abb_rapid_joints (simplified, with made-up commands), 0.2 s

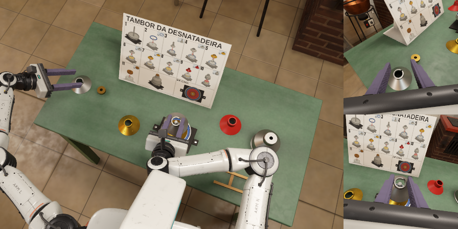R joints 92 7 -86 118 -139 111 102, 481 18 183, 81 -4 -58, -5 -100 0, 36. L joints 79 65 -86 47 -34 68 -84, 605 463 85, 51 -63 -58, -77 -64 1, 56. Torso joints 330. Camera 118 -45 1210, 35 7 -93, 22 -98 0
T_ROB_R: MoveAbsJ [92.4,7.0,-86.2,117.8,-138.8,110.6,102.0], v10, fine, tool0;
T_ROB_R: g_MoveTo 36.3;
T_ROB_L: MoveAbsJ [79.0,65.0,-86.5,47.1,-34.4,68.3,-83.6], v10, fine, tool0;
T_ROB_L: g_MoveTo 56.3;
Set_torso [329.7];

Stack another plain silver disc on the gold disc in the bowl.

T_ROB_R: MoveAbsJ [93.8,7.5,-90.4,118.2,-137.9,107.3,105.4], v100, fine, tool0;
T_ROB_R: g_MoveTo 26.5;
T_ROB_L: MoveAbsJ [78.2,63.9,-86.4,43.5,-34.0,68.2,-84.6], v100, fine, tool0;
Set_torso [328.8];
